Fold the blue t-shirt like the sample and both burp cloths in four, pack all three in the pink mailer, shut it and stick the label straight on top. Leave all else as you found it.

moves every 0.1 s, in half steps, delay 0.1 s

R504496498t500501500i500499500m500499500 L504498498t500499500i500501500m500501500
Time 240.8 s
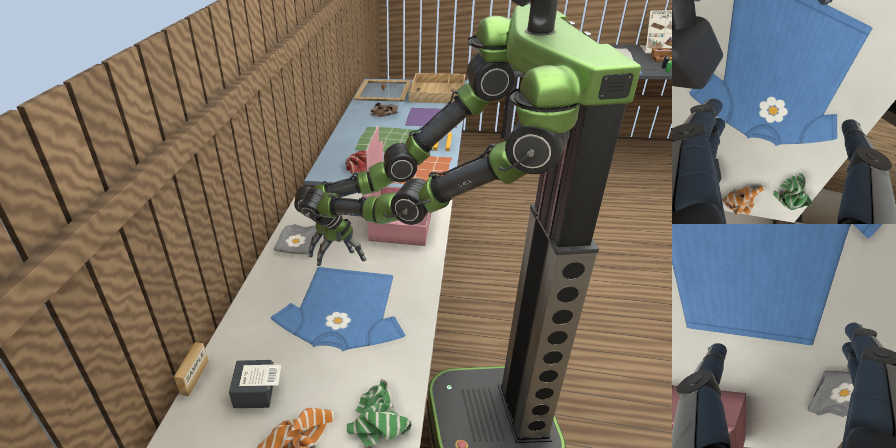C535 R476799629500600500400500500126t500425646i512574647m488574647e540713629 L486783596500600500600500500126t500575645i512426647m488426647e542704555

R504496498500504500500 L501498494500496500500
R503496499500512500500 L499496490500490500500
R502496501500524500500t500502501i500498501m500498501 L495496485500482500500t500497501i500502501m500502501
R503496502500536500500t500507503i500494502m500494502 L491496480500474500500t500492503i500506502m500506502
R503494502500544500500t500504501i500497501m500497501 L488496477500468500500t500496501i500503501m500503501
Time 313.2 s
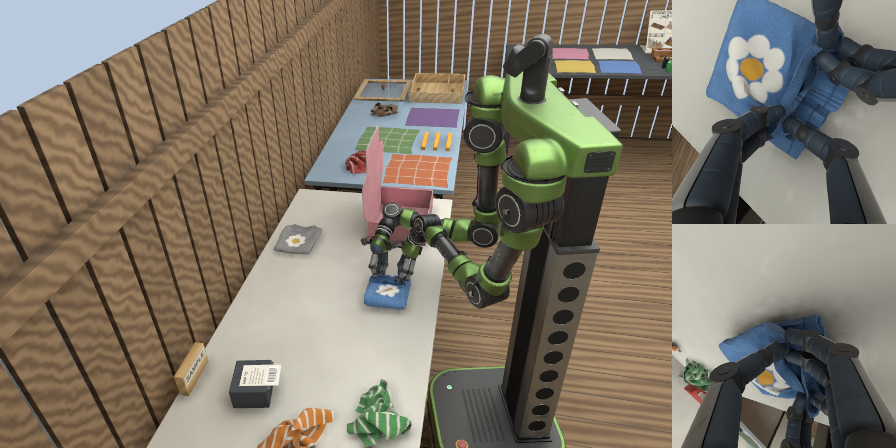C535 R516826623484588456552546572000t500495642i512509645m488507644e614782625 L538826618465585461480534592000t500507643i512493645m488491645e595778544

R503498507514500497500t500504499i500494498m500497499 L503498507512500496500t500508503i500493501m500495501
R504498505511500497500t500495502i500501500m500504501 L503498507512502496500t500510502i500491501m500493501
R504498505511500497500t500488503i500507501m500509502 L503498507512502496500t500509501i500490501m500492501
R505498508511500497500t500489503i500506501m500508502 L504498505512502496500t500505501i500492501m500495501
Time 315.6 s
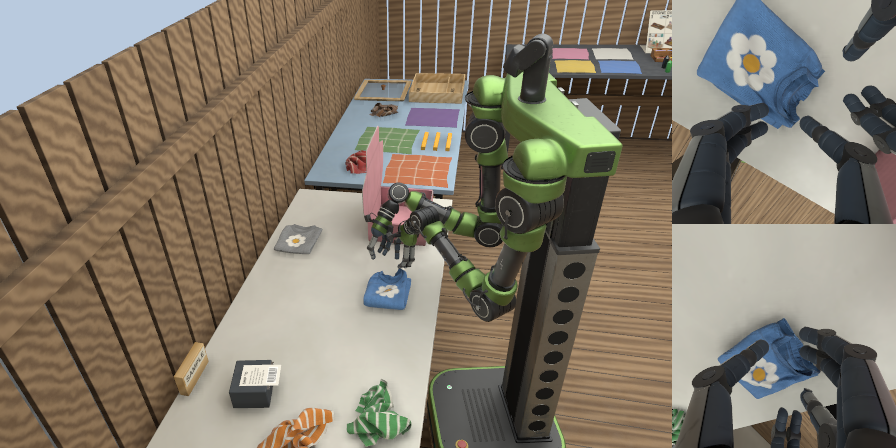C535 R519807635484598493569516571034t500474646i512525647m488525647e618782625 L537806617477597498467494594034t500526646i512475647m488475647e598781532

R504476516505524508500 L460472396515476498500
R503482518505522508500 L456478387515476498500
R504488516504520505500 L461484394513478498500
R503494514505516503500 L470490411510484499500
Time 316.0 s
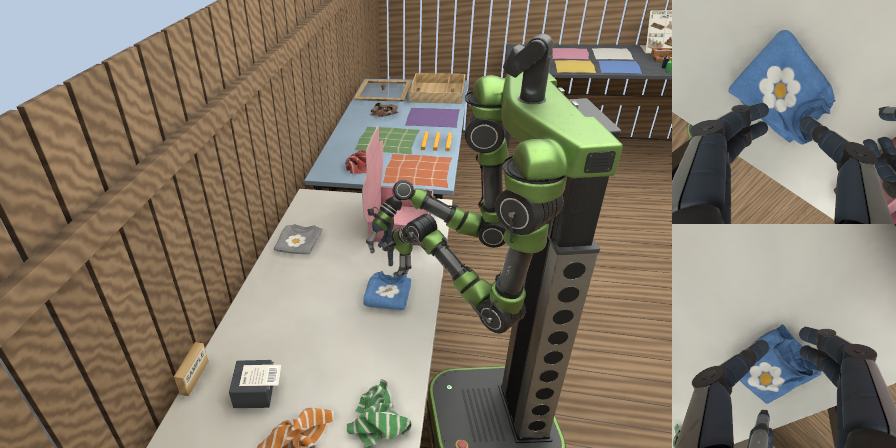C535 R519804637480598497576517563034t500474646i512525647m488525647e620781624 L531802602479598503456487589034t500526646i512475647m488475647e601782524

R501496510 L482494445506490501500
L492498471
hold
hold
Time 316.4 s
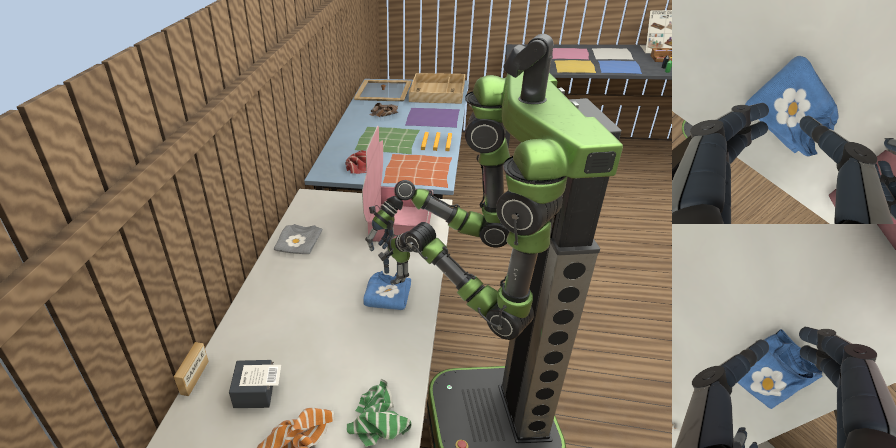C535 R519804639479598500579517559034t500474646i512525647m488525647e622781623 L528801593478597506451484585034t500526646i512475647m488475647e606783519

hold
hold
B501503498
B503513492
B506526483
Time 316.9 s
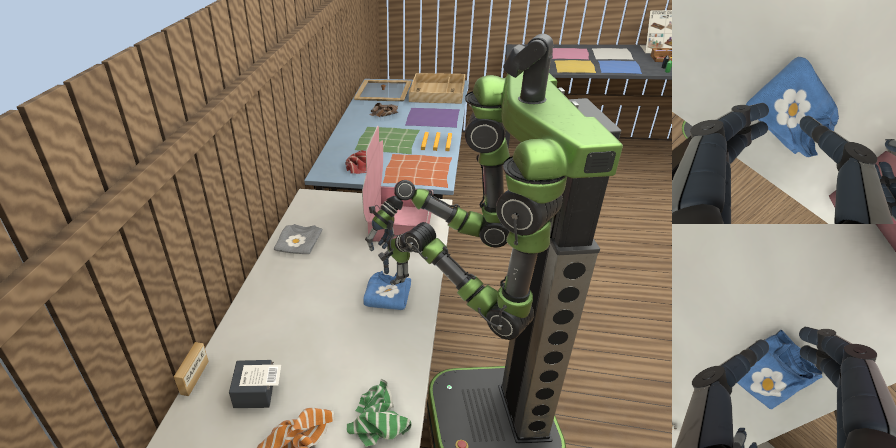C535 R519804639479598500579517558034t500474646i512525647m488525647e622781621 L528801593478597506451484586034t500526646i512475647m488475647e605783517

R501498491 B509539474
B512549468
B514557464
B515560461
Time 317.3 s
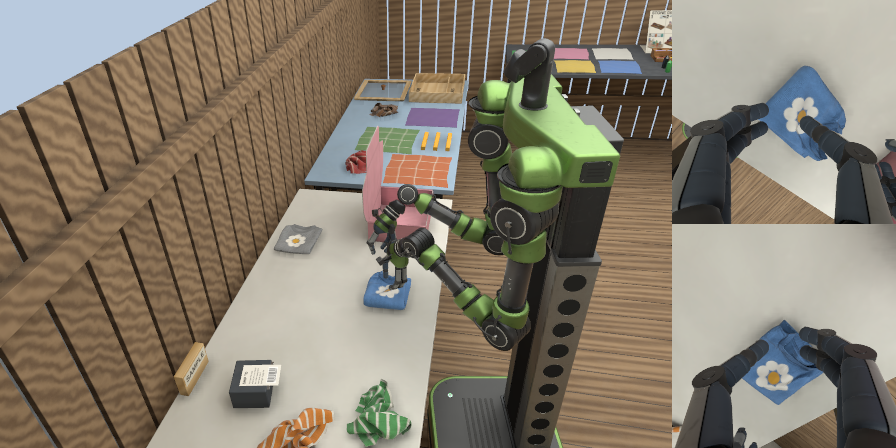C535 R521804629479598502584517552034t500474646i512525647m488525647e621781602 L525801582478597507458484589034t500526646i512475647m488475647e595783499

B515559460
B514555463
B512549467
B509540473
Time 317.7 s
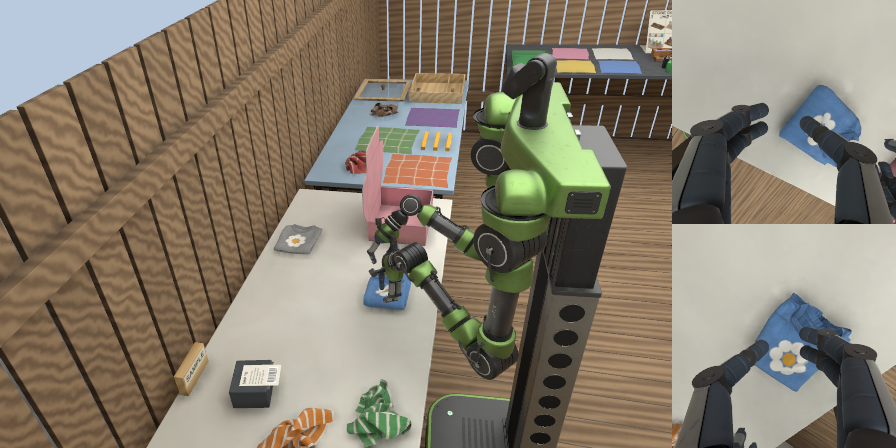C535 R520804616479598505589517542034t500474646i512525647m488525647e618781578 L520801569480597510469484593034t500526646i512475647m488475647e580783479

R503498502499500502500 B506528481
B503514491
R506500506
hold
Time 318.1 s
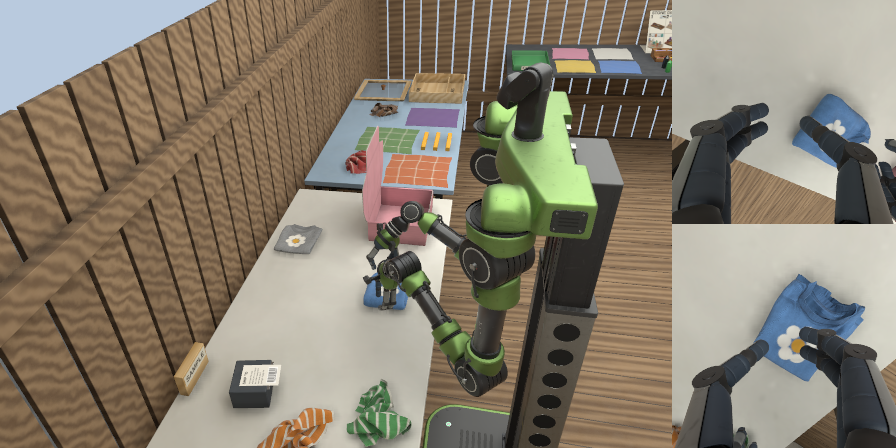C535 R520803610479598506591517538034t500474646i512525647m488525647e616781570 L517801563480597511473483595034t500526646i512475647m488475647e575783473

hold
hold
hold
hold
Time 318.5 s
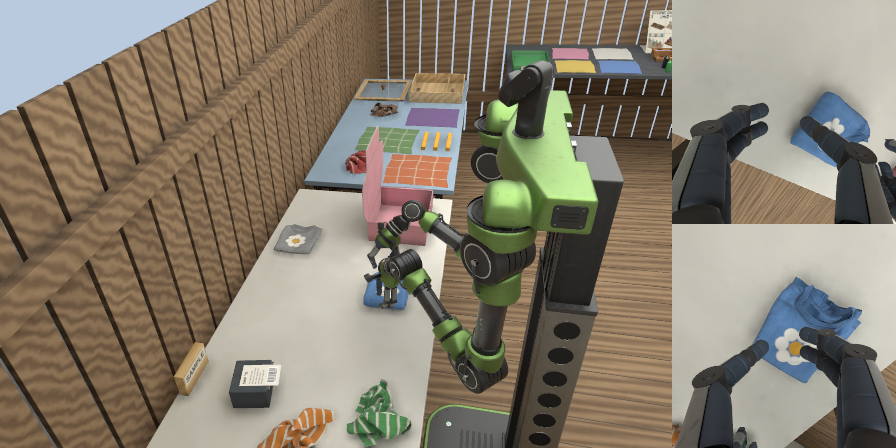C535 R521804612479598505591518537034t500474646i512525647m488525647e617781571 L518801565480597511473484595034t500526646i512475647m488475647e575783473

hold
hold
hold
R497498489 L499498483500496500500
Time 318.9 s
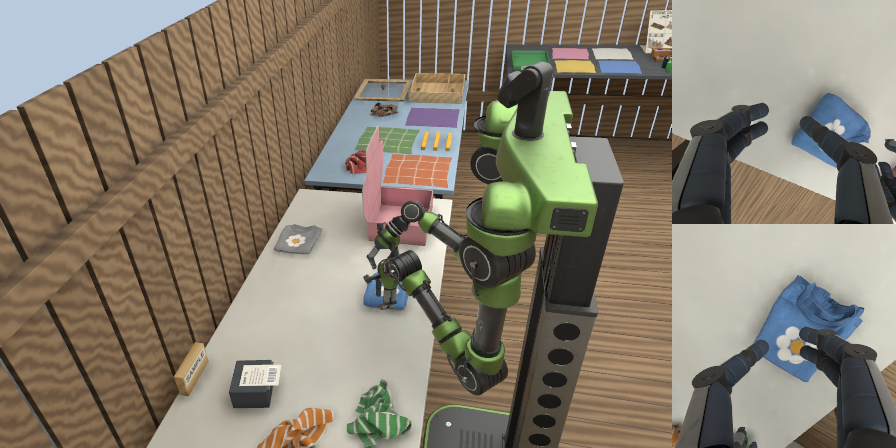C535 R520804611479598505591517538034t500474646i512525647m488525647e616781571 L518801564480597511473484595034t500526646i512475647m488475647e575783473

R492494474501498498500t500499500m500501500 L493496461499492497500i500499500
R483492455501496498500 L486494431500484496500
R479490443500494496500t500499500i500501500 L481494409499480495500t500501500m500499500
R475488433499492497500 L479494396500478493500
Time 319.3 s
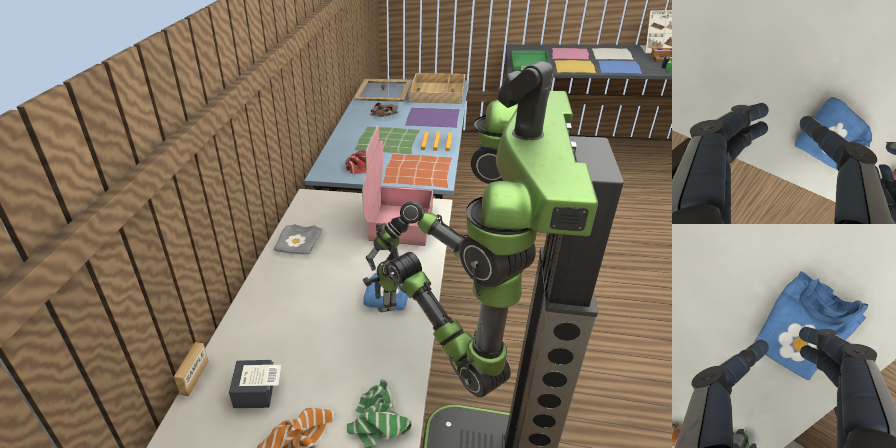C535 R519803607480598505591517539035t500474646i512525647m488526647e617781572 L516801557481598510468484593035t500526646i512474647m488475647e578782469

R474488431499492497500t500499500m500501500 L478492393500476493500i500499500
R473488430499492497500 L477492392500476493500m500499500
R473488430500492496500t500499500i500501500 L478492390499474495500t500501500
R473486430500492496500 L478494390497474493500
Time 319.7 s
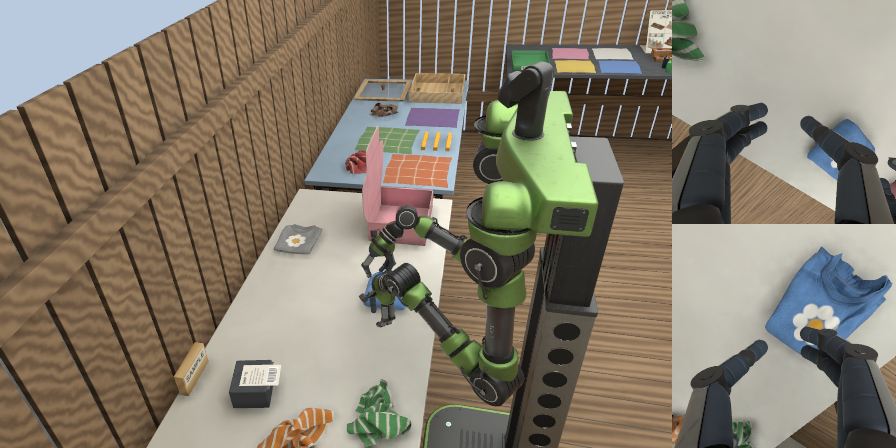C535 R515802597482598505589515542036t500473646i512526647m488526647e616781575 L513800542484598508456485589036t500527646i512474647m488474647e584782464

R473488430500492496500t500499500m500501500 L478494390497474493500i500499500m500499500
R473488430499492497500 L477494392497476493500
R474488431499492497500t500499500i500501500 L477492392499476495500t500501500i500499500m500499500
R474488431499492497500 L478492390500476493500
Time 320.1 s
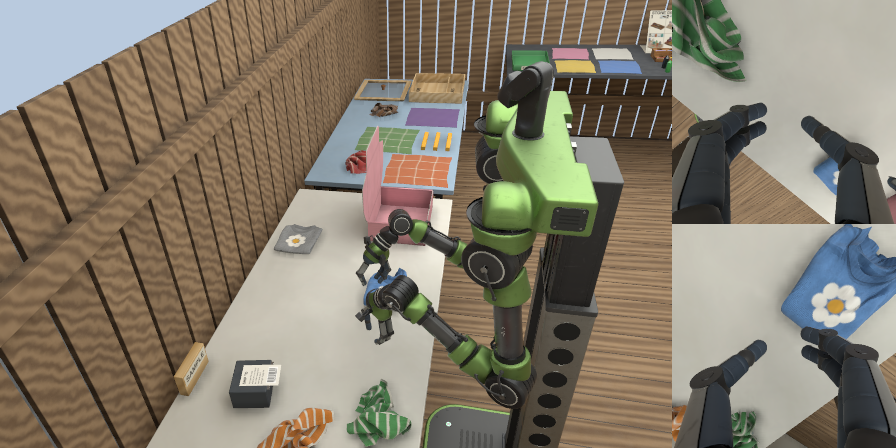C535 R510800584484599504588512547038t500472646i512527647m488527647e611782579 L509799522487599505442488581038t500528646i512473647m488473647e593780462

R473488432499494497500 L478492393500476493500
R477490442499494497500 L481494409499480495500
R483492455 L485496428498484496500
R492494471 L492498455
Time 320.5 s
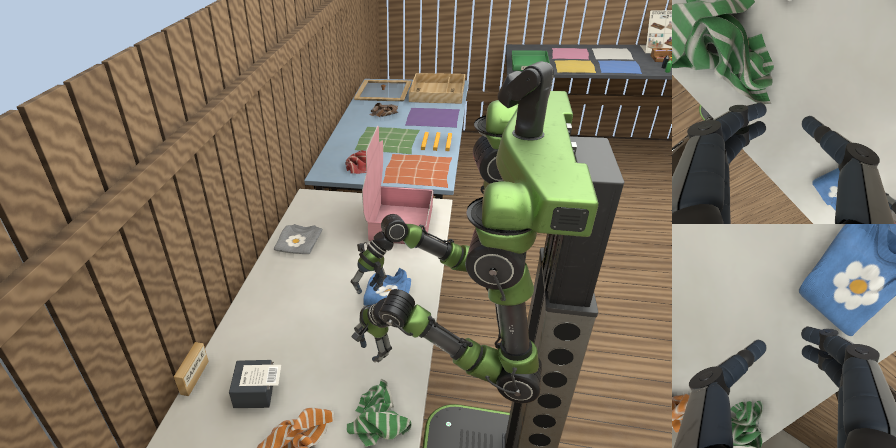C535 R506798573486599504586510550039t500471646i512527647m488527647e605783580 L505798505491599504432491572039t500529646i512473647m488473647e597780466

R497496486500498500500 L496498479498494499500
L501498494
hold
hold
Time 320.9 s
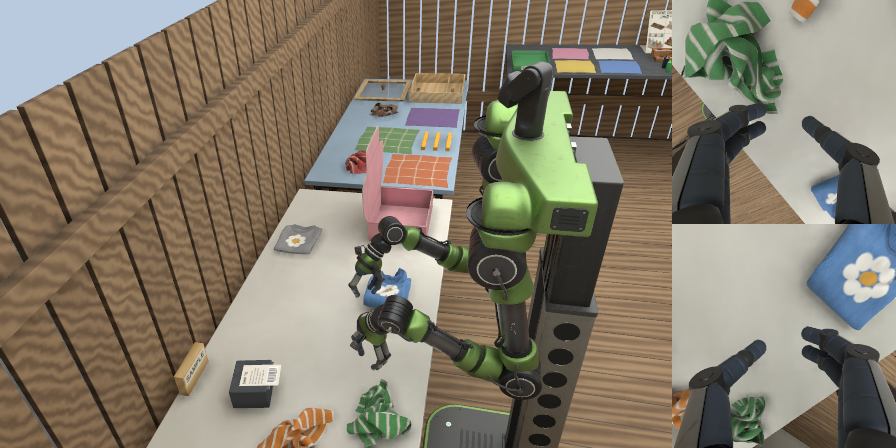C535 R505798571486599504585510551039t500471646i512527647m488527647e604783580 L504798501491600503429492570039t500529646i512473647m488473647e597780467

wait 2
R503500499 L501500498
Re504488500 Le505486499
Re512476500 Le511474497
Re516464500 L502500501e515460495
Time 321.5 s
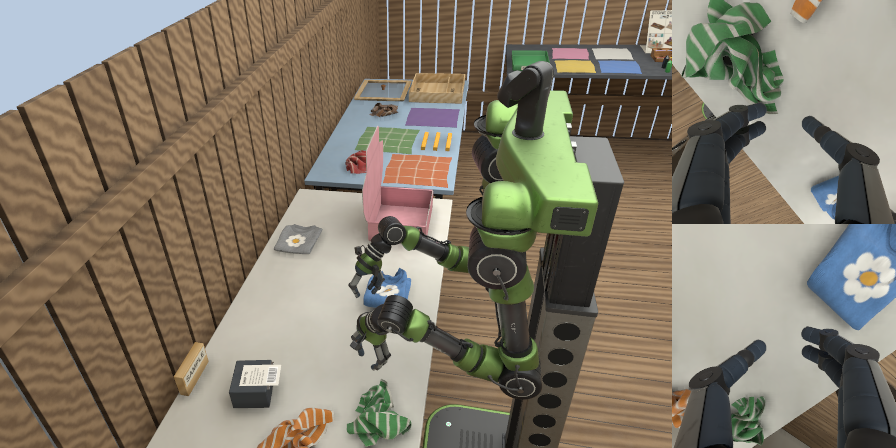C535 R504798571486599504585510551039t500471646i512527647m488527647e605781580 L504798501491600503429492570039t500529646i512473647m488473647e598778467

R503502499e519458500 Le518452494
Re519452500 Le519448495
Re519450500 L503500499e519444495
Re518450501 Le518444494
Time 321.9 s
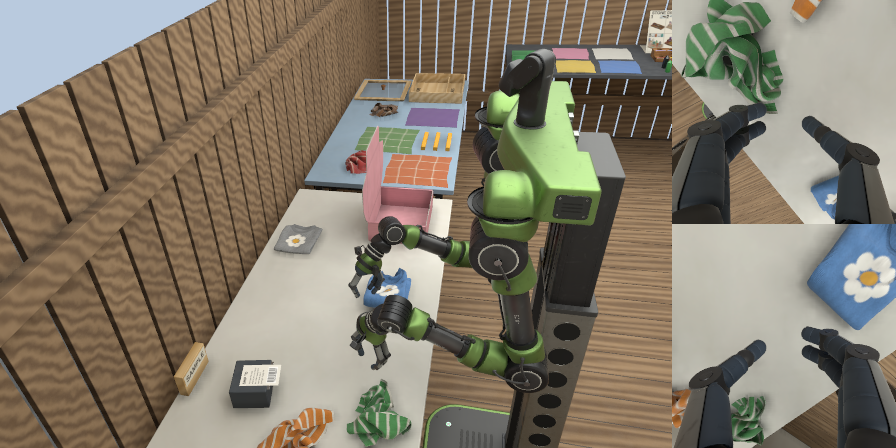C535 R504798571486599504585510551039t500471646i512527647m488527647e608774580 L504798501491600503429492570039t500529646i512473647m488473647e601770466

R502498501e516452500 Le515448495
Re512458500 Le511454497
Re509466501 L503498499e508464498
R503498499 Le505474499
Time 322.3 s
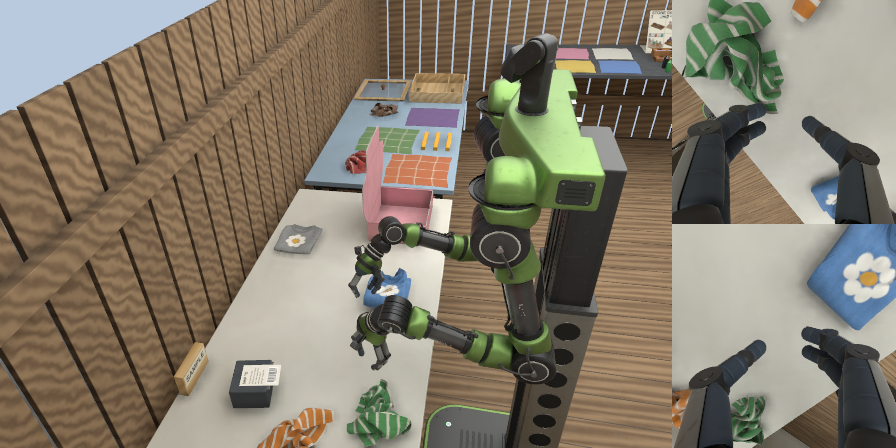C535 R504798571486599504585510551039t500471646i512527647m488527647e610766580 L504798501491600503429492570039t500529646i512473647m488473647e603762466

hold
hold
hold
hold
R504500482500496500500 L499500495499508502500
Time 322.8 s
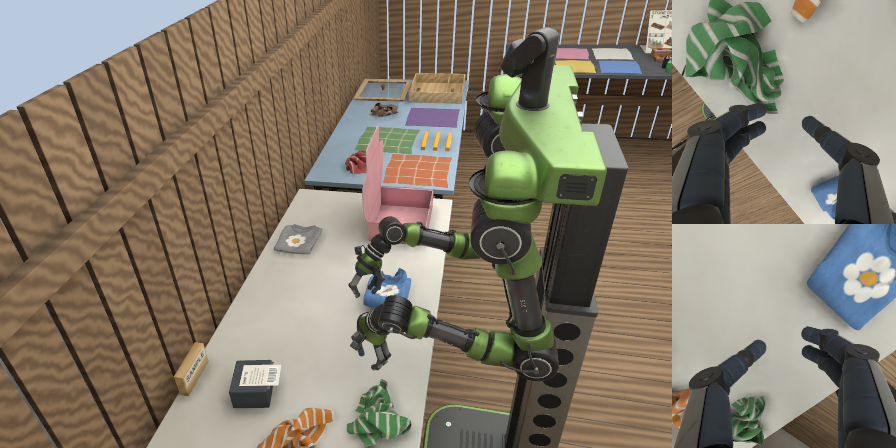C535 R505798571486599504585510551039t500471646i512527647m488527647e611765580 L504798501491600503429492570039t500529646i512473647m488473647e604761465

R507502462501492498500t500501500i500499500 L495502490497516501500t500499500i500501500m500501500
R509506435501484498500 L490506482497528501500
R511510416502480497500t500502499i500498499m500498499 L486510477497536501500
R514514403502476497500t500501500i500499500m500499500 L483512474496542502500t500496499i500503499m500504499
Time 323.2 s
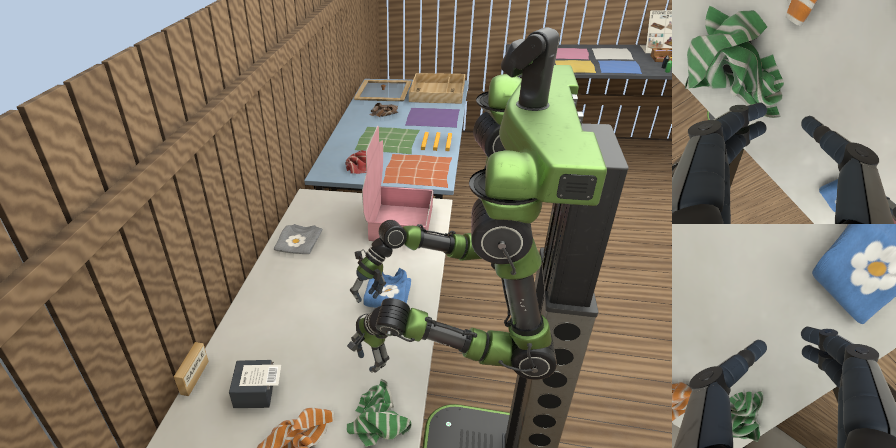C535 R506799562487599504582509557037t500472646i512527647m488527647e611765581 L503799498491600502439493579038t500528646i512473647m488473647e602761468

R516516400502476497500t500501500i500499500m500499500 L482514472498546503500t500499500i500501500m500501500
R517518403501474498500t500504499i500497499m500497499 L484518472496546502500t500496499i500503499m500503499
R515520406501474498500t500501500i500499500m500499500 L485522475496546502500t500499500i500501500m500501500
R516522409501474498500t500504499i500497499m500497499 L487524476496546502500t500497500i500502500m500503500
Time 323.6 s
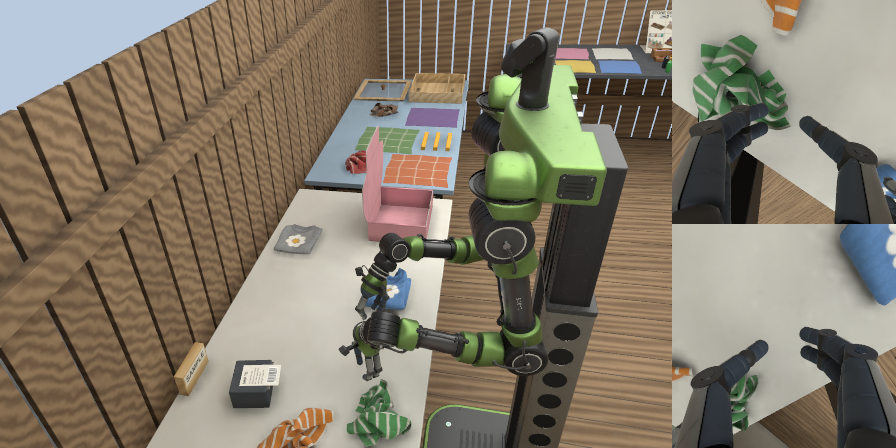C535 R508802546488599503573506568033t500475645i512524646m488525646e608765582 L500802494490600503461494592032t500525645i512476646m488476646e597763472

R515526411502474497500t500501500i500499500m500499500 L487526478496546502500t500500501m500501501
R515528413502474497500t500503500i500497500m500498500 L487526478496546502500t500497500i500502500m500502500
R516528416501474498500t500500501i500499501 L486528480496546502500t500499500m500501500
R517530419499474497500t500503500i500498500m500498500 L488530481496546500500t500499500
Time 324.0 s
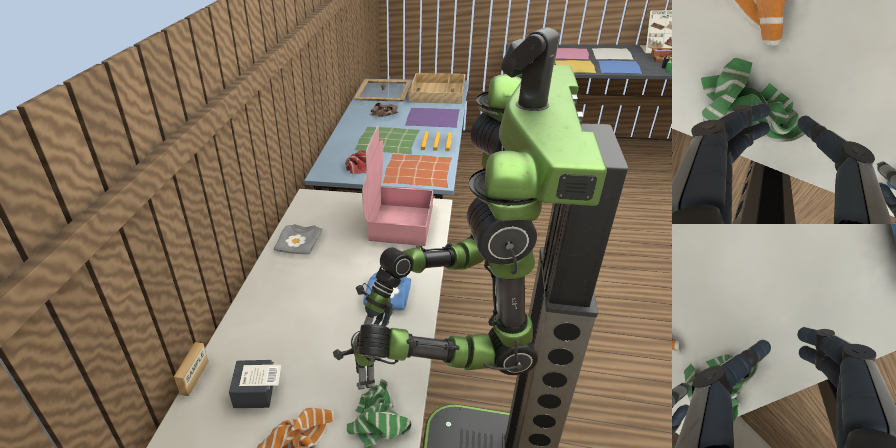C535 R511806531489599503562504578029t500477645i512523646m488523646e604765581 L497807490490599503487496599029t500523645i512477646m488478647e591764473

R517532422500474496500t500499500i500499500m500499500 L487530483496544500500i500499500
R515534425500472493500t500499500 L490534485495544497500i500500501
R514538427500472493500t500499500 L490538485496544495500i500499500
R514542431498472492500 L489544487494546494500i500501500
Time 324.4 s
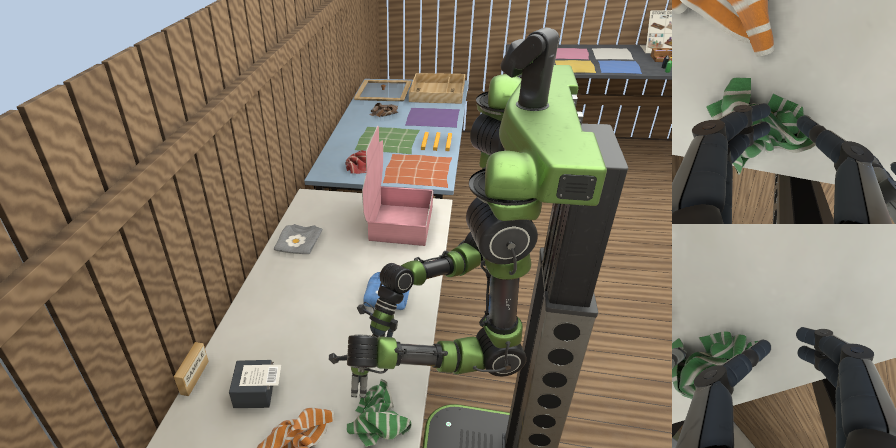C535 R513812518492600503549502587028t500477645i512522646m488522646e599765578 L495813487492600503513498599029t500523645i512477647m488478647e584765473

R513546436498472492500 L491544488494544494500
R512540446499474495500 L494540491496538495500
R511532460499480495500 L497532493496530495500
R506518475499488497500 L498518496498518496500
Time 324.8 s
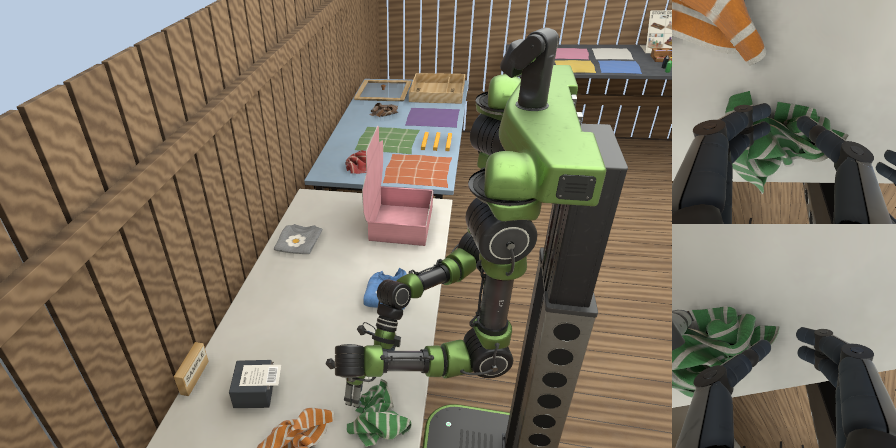C535 R515819509496600501536500593028t500477645i512522646m488522646e594765574 L494820485495600502535500594028t500523645i512478646m488478647e577765473

R505508489
hold
hold
hold
hold
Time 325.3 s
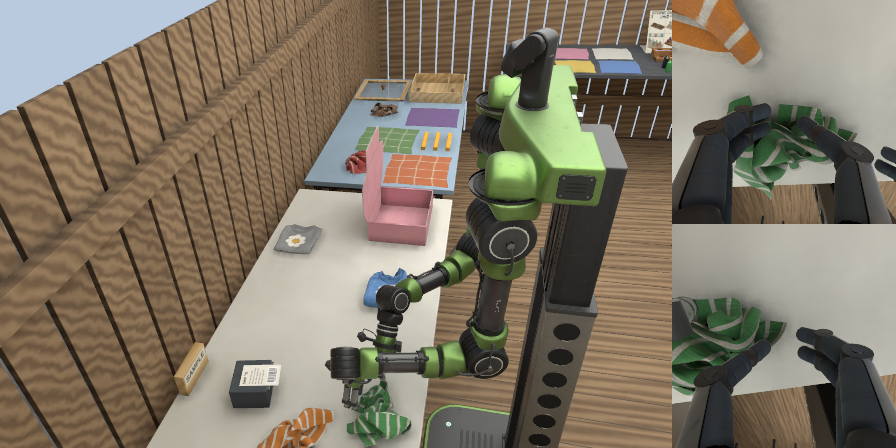C535 R515821507496600501534500594028t500477645i512522646m488522646e594765573 L494821485497600501538500592028t500523645i512478646m488478647e575765473

R502500501
R502500504 L503500502
hold
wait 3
R501506498 L502506501
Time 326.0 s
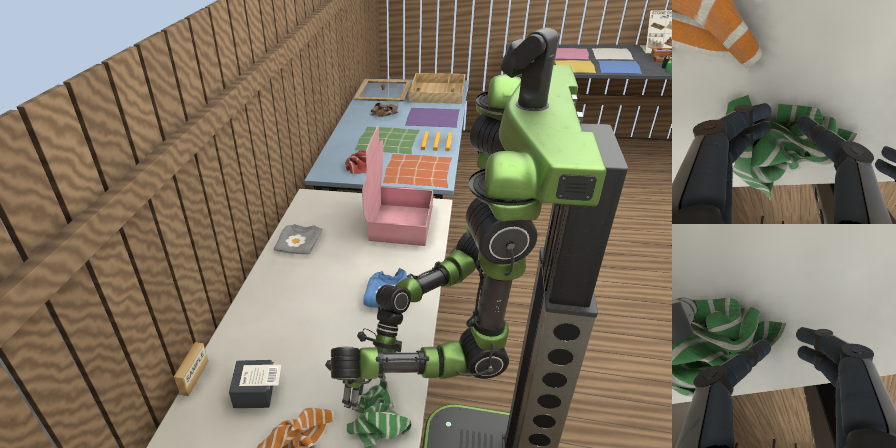C535 R515821508496600501534500594028t500477645i512522646m488522646e594765574 L494821485497600501538500592028t500523645i512478646m488478647e575765473

R499514497 L502514501
R500526496 L504528500
R499536497 L504536500
R499542497 L504542500
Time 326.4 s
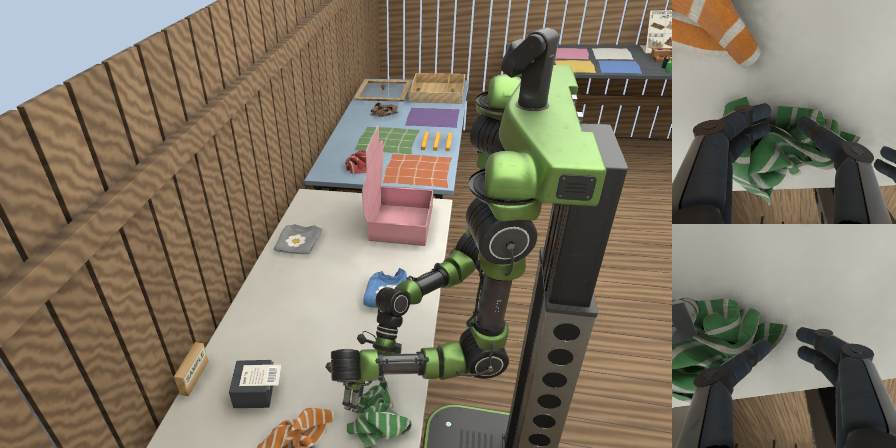C535 R515824507497600501534500594028t500477645i512522646m488522646e593765573 L494825485497600501538500592028t500523645i512478646m488478647e575765473

R501544498 L504544500
R501538498 L504538500
R503530499 L502530501
R502518501 L502516501
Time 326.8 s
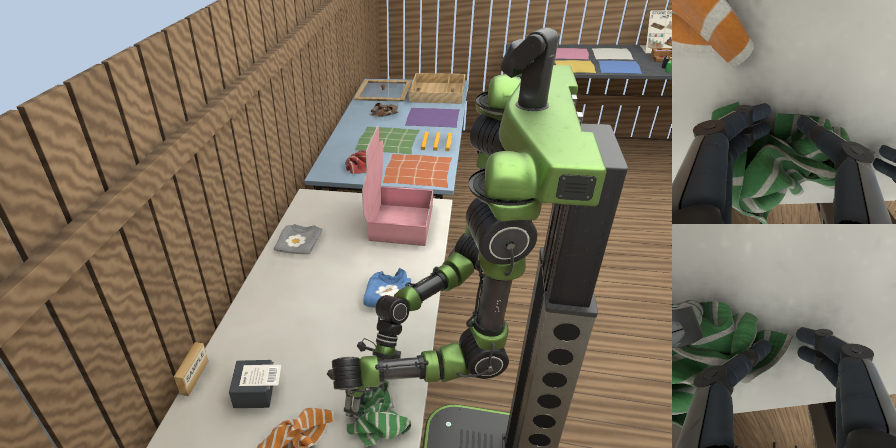C535 R515831507497600501534500594028t500477645i512522646m488522646e592764573 L494831485497600501538500592028t500523645i512478646m488478646e575765473

hold
hold
hold
Rt500501500i500499500 Lt500497500i500502500m500502500
Rt500508498i500493498m500494499 Lt500489496i500509498m500508498
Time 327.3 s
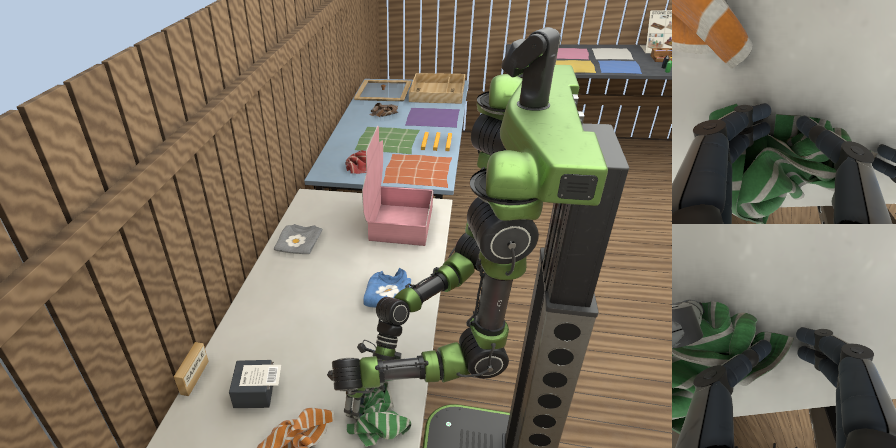C535 R515831506496600501534501594028t500477645i512522646m488522646e592764572 L494831485497600501538500592027t500522645i512478646m488478646e575765473

Rt500516494i500487496m500488497 Lt500481492i500515495m500515495
Rt500521491i500483494m500482494 Lt500481492i500515495m500516495
Rt500512496i500490497m500489497 Lt500490497i500509498m500510498
Rt500501501i500498500m500497500 Lt500500502i500501501m500502501
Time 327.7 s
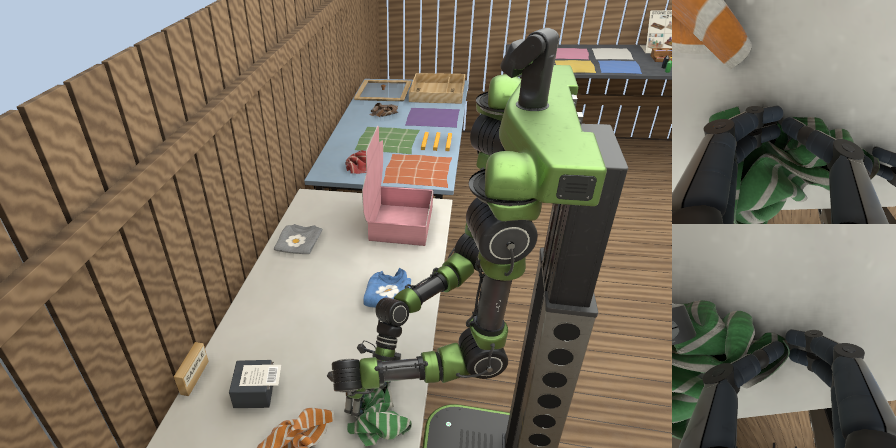C535 R515832507497600501534500594000t500495638i512508642m488509642e592764572 L494833485497600501538500592000t500503638i512493642m488492642e575765473

Rt500495504i500502502m500502502 Lt500505504i500498502m500498502
Ri500502502m500502502 Lt500505504i500497502m500497503
Rt500493503i500505502m500505502 Lt500507503i500495502m500495503
Rt500491504i500507503m500507503 Lt500511504i500492502m500492503
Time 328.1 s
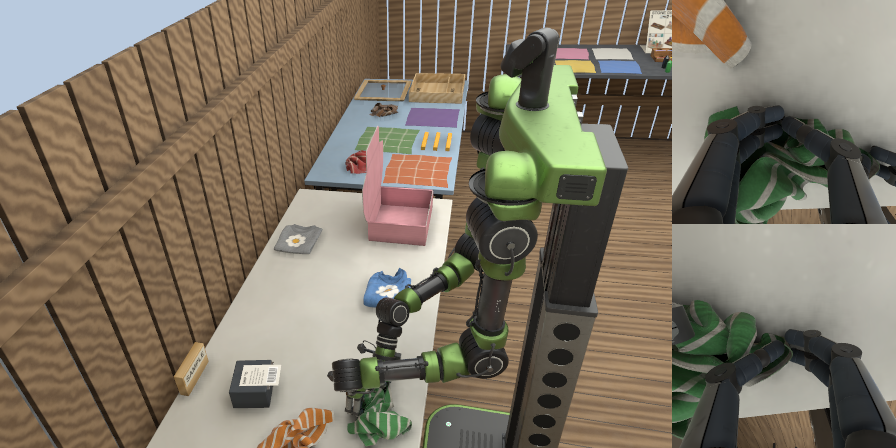C535 R515832507496600501534500594003t500491642i512510644m488510644e592764573 L494832485496600501538500592000t500507642i512490644m488491644e575765473

R502502501t500491504i500507502m500507503 Lt500511504i500492502m500491503
Rt500491503m500507502 Lt500511504i500493502m500491503
Rt500491503i500504501m500506502 Lt500511504m500492503
Rt500493503i500500501m500504502 Lt500503501i500500501m500498501
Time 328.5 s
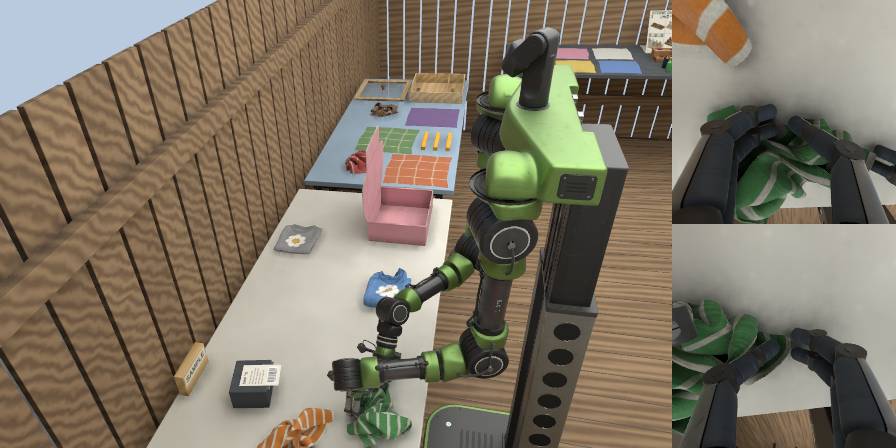C535 R515831507496600501534501594015t500485644i512517646m488516646e592764573 L494831485496600501538500592014t500515644i512483646m488485646e575765473

Ri500499500 Lt500497500i500504499m500502500
Lt500493498i500507498m500506499
Lt500492497i500507497m500507498
Rt500500501i500498499m500499500 Lt500489495i500510496m500510496
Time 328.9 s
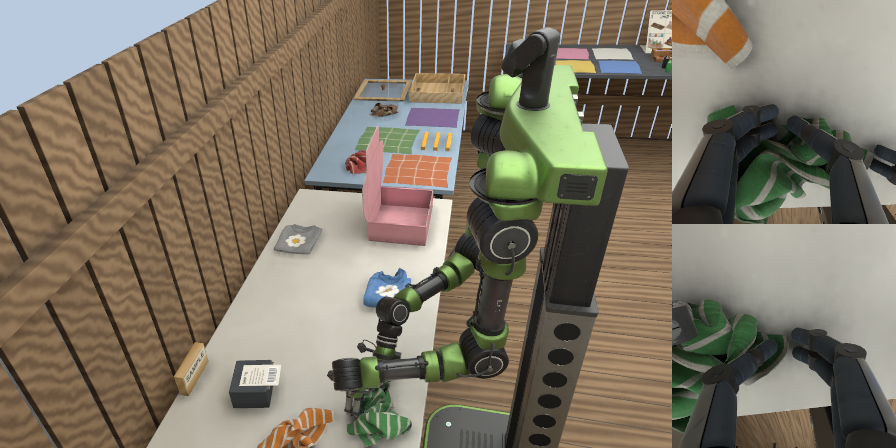C535 R515831507496600501534501594015t500484645i512516647m488516646e592764573 L494832485496600501538500592006t500511643i512487645m488487645e575765473

Rt500506498i500494498m500495498 Li500508498m500508498
Rt500512495i500490497m500490497 Lt500496499i500504499m500504499
Rt500515493i500488496m500488495 Lt500500501i500500501m500501501
Rt500508497i500494498m500493498 Lt500503502i500498501m500499501
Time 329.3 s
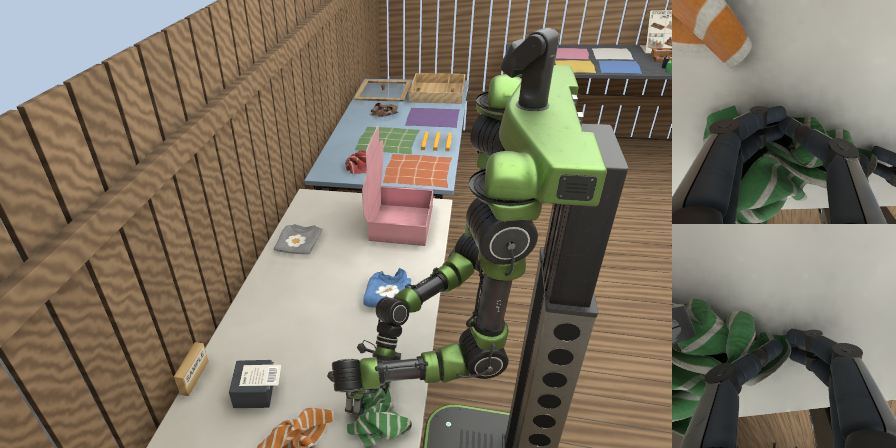C535 R515832507497600501534500594000t500494641i512508644m488508644e592764573 L494832485497600501538500592000t500504640i512494643m488494643e575765473

Rt500501500i500498500m500498500 Lt500504503i500497502m500498502
Rt500501500 Lt500503502i500498501
Rt500504499i500495499m500496499 Lt500501502i500499501m500499502
Rt500507497i500493497m500494498 Lt500499501i500501500m500501501
Rt500513494i500489495m500489496 Lt500494498i500506498m500505499
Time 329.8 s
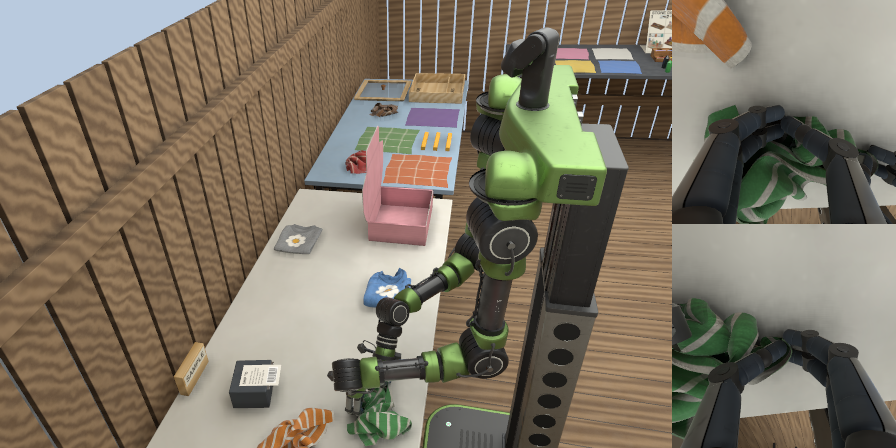C535 R515832507496600501534500594000t500494641i512507644m488507644e592764573 L494832485497600501538500592000t500505642i512492645m488494644e575765473

Rt500514493i500488494m500488495 Lt500490495i500510496m500509497
Rt500515492i500488494m500487495 Lt500485491i500514494m500514494
Ri500488494 Lt500485491i500513494
Lm500513494
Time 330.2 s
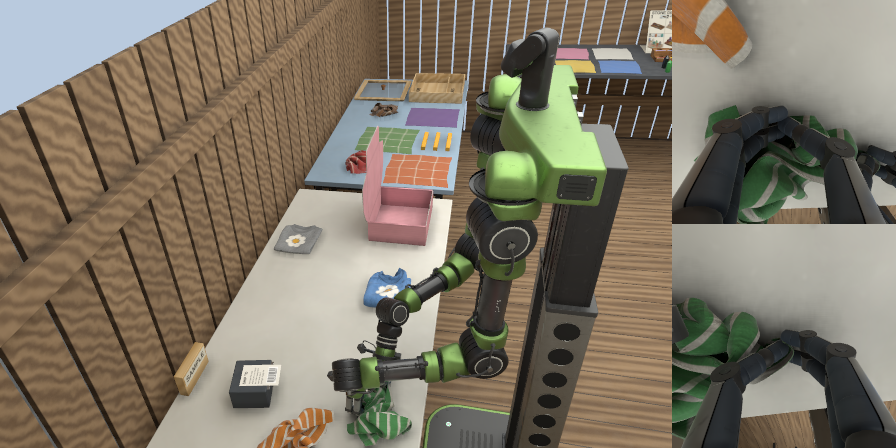C535 R515832507497600501534500594000t500497641i512505644m488506644e592764573 L494832485497600501538500592000t500501641i512496643m488496644e575765473

Rm500487494
Ri500488494
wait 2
R503496502 L502496501501498503500
R504488505 L501488503501494503500
R505480508501502503500 L498476503502490504500
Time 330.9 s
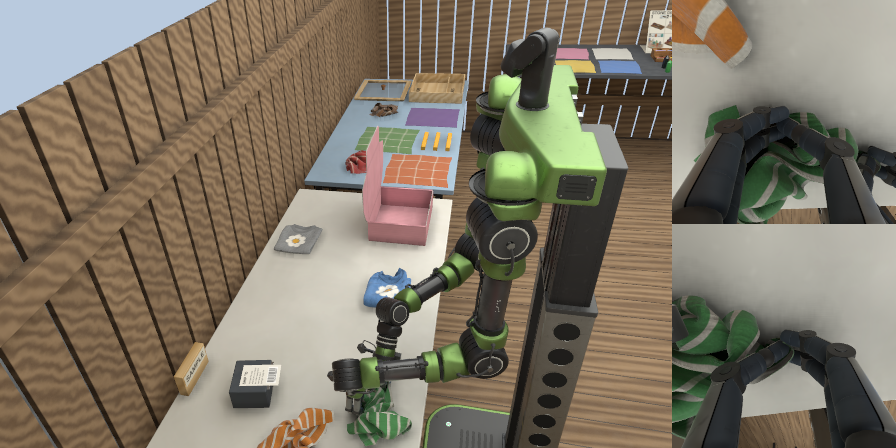C535 R515832507497600501534500594000t500497641i512505643m488506644e593764573 L494832485496600501537500593000t500501640i512497643m488497644e575765473

R505472510500504504500 L497466505502488504500
R506468513501504505500 L497462505503486507500
R506466513500504504500 L497462505501484505500
R504470512501504503500 L498468503501486505500
